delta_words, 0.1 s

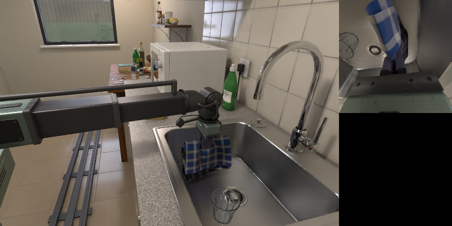R 138 418 625, 0 100 0, -24 0 97, 7. Base. Camera 1314, 0 42 91, 100 0 0

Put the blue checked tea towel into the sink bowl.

R down 28 close 2 B500500500
